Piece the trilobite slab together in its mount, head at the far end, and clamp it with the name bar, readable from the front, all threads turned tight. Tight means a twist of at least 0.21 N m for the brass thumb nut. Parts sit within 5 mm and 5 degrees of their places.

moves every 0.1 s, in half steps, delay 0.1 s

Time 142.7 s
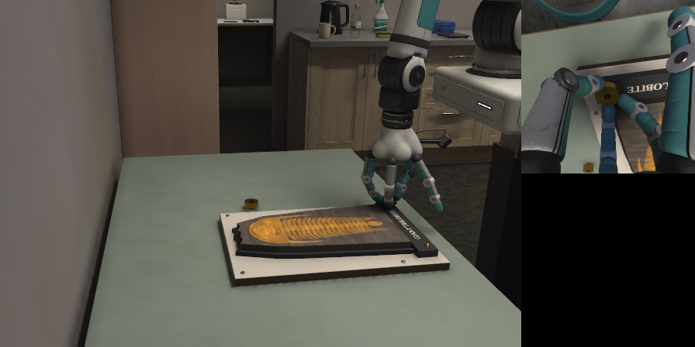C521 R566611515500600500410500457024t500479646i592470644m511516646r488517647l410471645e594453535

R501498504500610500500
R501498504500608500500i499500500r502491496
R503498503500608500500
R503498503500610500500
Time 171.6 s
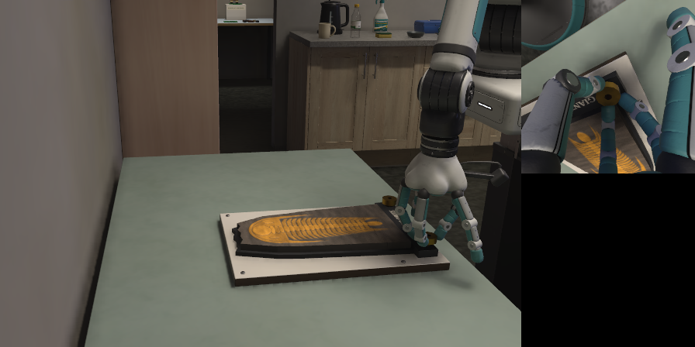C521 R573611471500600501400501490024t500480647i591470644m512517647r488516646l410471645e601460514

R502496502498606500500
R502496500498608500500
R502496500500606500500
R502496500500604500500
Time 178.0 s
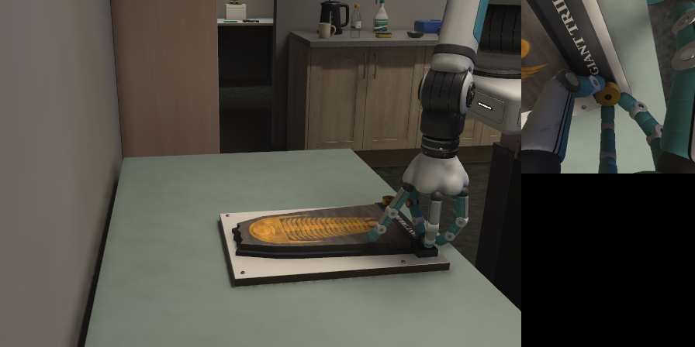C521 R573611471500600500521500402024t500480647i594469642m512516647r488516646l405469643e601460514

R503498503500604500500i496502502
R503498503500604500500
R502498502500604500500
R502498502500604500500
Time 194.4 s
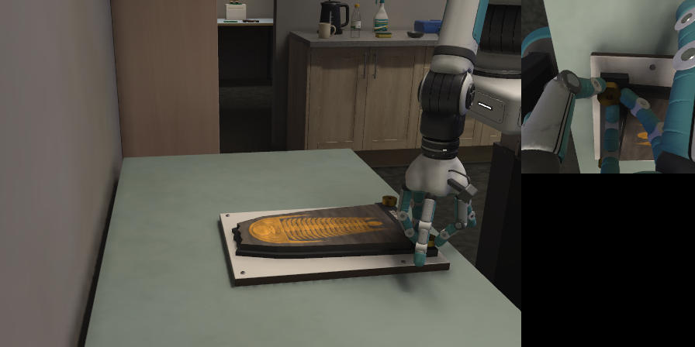C521 R574612471501600500437501577023t500482646i597468641m517512646r494519645l405469642e601460513

R500496502500574500500t500526482i494502503m476483483r505476487
R500496502500572502500t501526481m475484483r504476487l503501502
R499496504500572502500t501526481i496502502m473485482r503475487l503501501
R503498507502556500500t501525482m474487484r503473486
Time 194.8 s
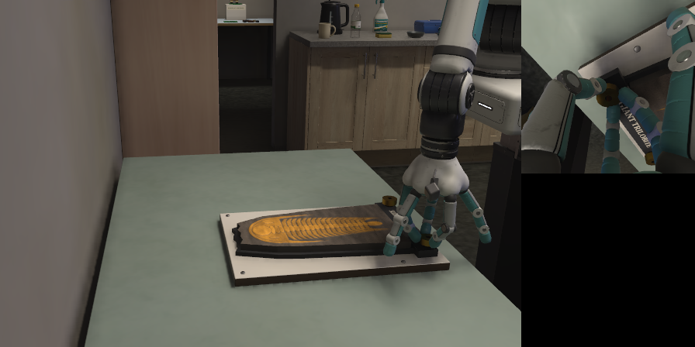C521 R573612471500600499485501599020t500484645i591470644m515508645r494520645l409470645e601460514

R509496506502528498500t501524483m477490486r503472485l501501500
Rt501524484m477492487r502471485l501501500
R509496506500502500500t502524483m476493486r501470484
Rt502524483m475493486r500469484
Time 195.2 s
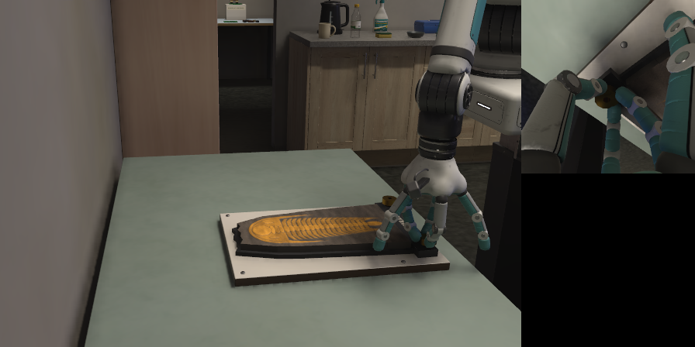C521 R572612471500600500497500600020t500484644i589471645m515507645r495521645l411471645e601460513

Rt502524483m475494486
R509496506500496500500t501513493m487495494r504485493
R509496506500490500500t500501500m500499500r501500500
R509494506500484498500t500499500m500501500r500501500
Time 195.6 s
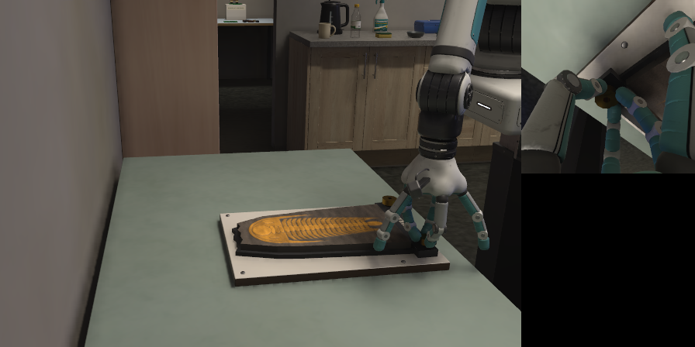C521 R573611471500600499493501600022t500483645i589471645m516507646r496522645l411471645e601460514

R509494506502480498500m499501499r498500500
R505490505502482500500t500500499m498501499r498500500
R503484505500490500500t500500499i502499499m497501499r498500500l498499499
R503474505t500499499m497502499r498501500
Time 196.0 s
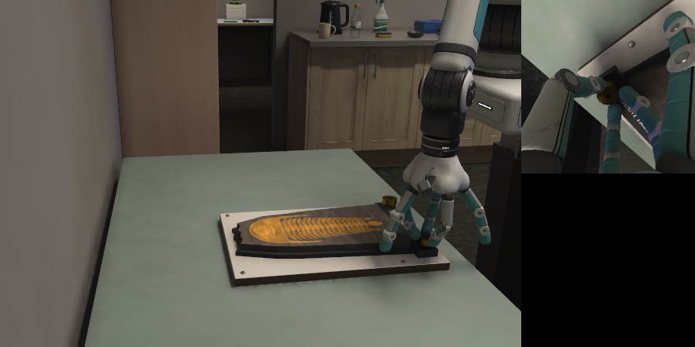C521 R574610471500600500483500598025t500482645i590471645m517509646r494522646l411471645e602459515

R503462505t500493500i508497496m501508499r494503500l492497496
R502446502t500489502i513496492m504513501r490505501l488496493
R502432502t500486502i515495491m505516501r488507501l483495490
R502424502t500486502i513496491m505515502r488508501l485495490
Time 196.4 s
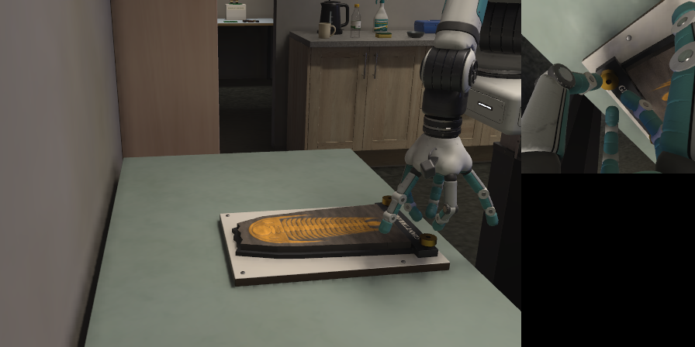C521 R574599471500600500482500598042t500471646i601467638m519520646r485526646l399467639e606453521

R502424502t500487501i510497492m506513501r490509501l489496492
R502434502t500488500i507498494m506512500r491509500l494498495
R502448502t500489500m507511500r492509500
R500466502r495506500
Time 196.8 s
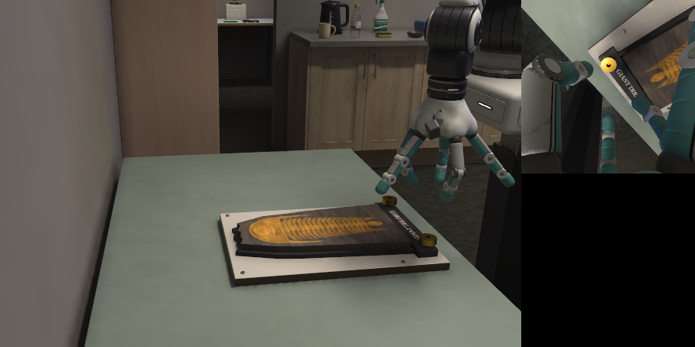C521 R574585471500600500482500598072t500456647i612464630m525535646r474536647l389464631e612448530

R500484500m503504500r498502500
Rl499500499
hold
hold
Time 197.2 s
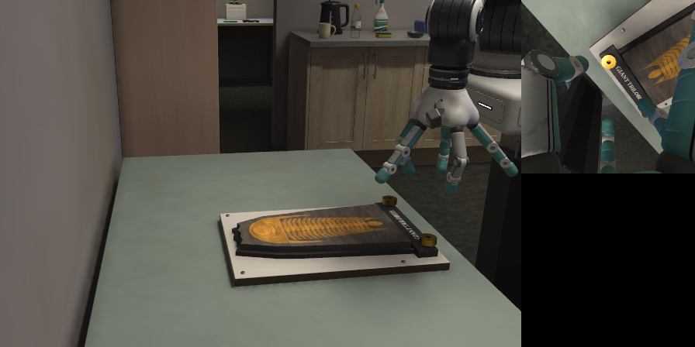C521 R574583471500600500482500598080t500452647i613464629m528539647r472539647l388464630e612447531

hold
hold
hold
hold
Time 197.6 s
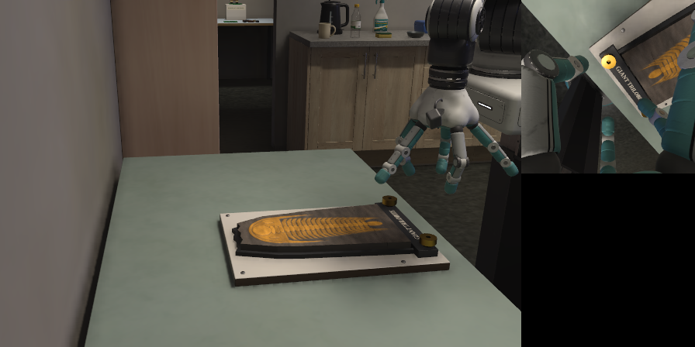C521 R574583471500600500482500598080t500452647i613464629m528539647r472539647l387464629e612447531

hold
hold
hold
hold
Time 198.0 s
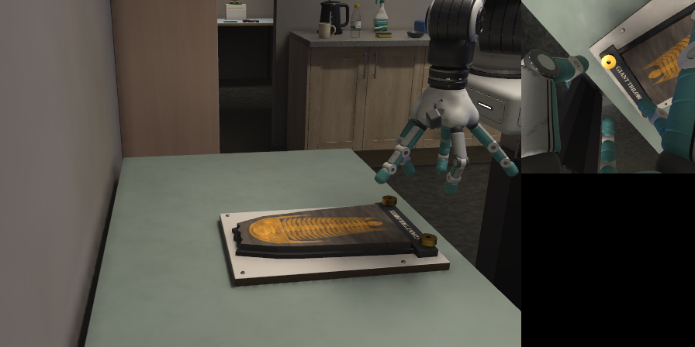C521 R574583471500600500482500598080t500452647i613464629m528539647r472539647l387464629e612447531

done
